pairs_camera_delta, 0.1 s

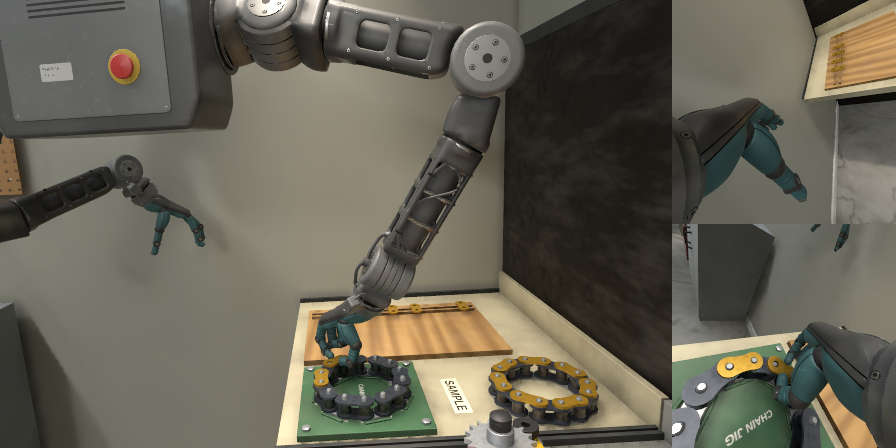R 3 261 861, 0 99 17, -68 -13 72, 8, tips 18 30 106, 18 63 108, 6 44 63, -10 43 56. L -397 56 1161, 6 98 18, -79 15 -59, 96, tips 15 12 123, 21 -106 124, 4 -106 125, -13 -107 122. Base. Camera 456, -5 -98 -18

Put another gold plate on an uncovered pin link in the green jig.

R: position x=+0 y=+1 z=-1 rotation rx=+0.0 ry=+0.0 rz=-0.1 grip=-8 thumb thumb_x=+0 thumb_y=+2 thumb_z=-1 index index_x=+1 index_y=-2 index_z=-1 middle middle_x=+0 middle_y=+1 middle_z=+0 ring ring_x=+0 ring_y=+0 ring_z=+0 | L: position x=+0 y=+0 z=+0 thumb thumb_x=+0 thumb_y=+0 thumb_z=+0 index index_x=+0 index_y=+0 index_z=+0 middle middle_x=+0 middle_y=+0 middle_z=+0 ring ring_x=+0 ring_y=+0 ring_z=+0 | base forward=+0 left=+0 turn_left=+0.0
